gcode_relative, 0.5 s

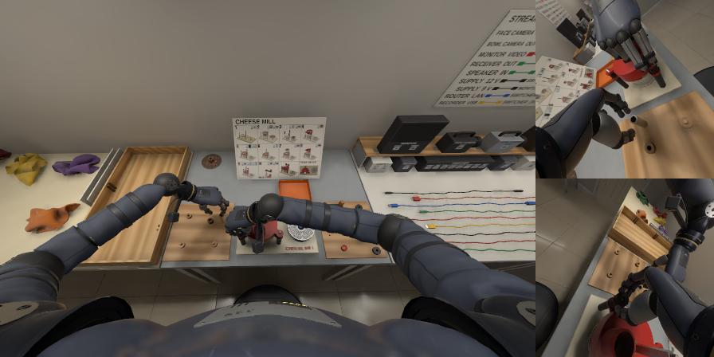R 349 95 989, 0 0 -100, 16 99 0, 22, tips 15 29 124, 24 66 125, 6 65 125, -10 41 58, -21 39 53. L 442 201 963, 0 0 -100, -18 98 0, 29, tips 15 -24 124, 24 -69 125, 7 -69 125, -10 -40 66, -21 -39 60. Base. Head 0 54. Camera 123 -1 1625, 58 0 -81, 0 -100 0

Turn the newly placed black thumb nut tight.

T1 G91 G1 X-0.2 Y0.6 Z-0.2 A0.2 B0.5 C-57.6 S7.0
T1 M100 (thumb) 1.1 0.5 0.1
T1 M100 (ring) 0.1 1.1 -1.1
T1 M100 (little) -0.7 1.9 -1.6
T2 G91 G1 X0.0 Y0.0 Z0.0 A0.0 B0.0 C0.0 S29.5
